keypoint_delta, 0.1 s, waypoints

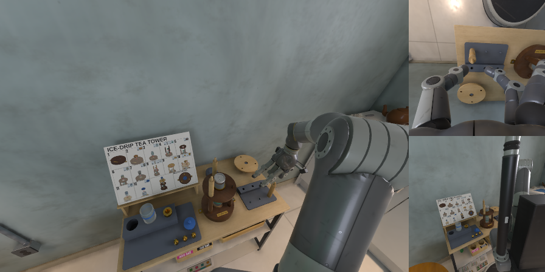R 382 615 492, -6 100 -2, -94 -6 -33, 34, tips 0 -30 175, 30 124 157, 0 28 178, -30 124 157. Base. Camera 811, 0 58 81, 100 0 0

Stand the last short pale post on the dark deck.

R505517501498499501506500505t500500500i500499501m500500500r500500500 B500500500
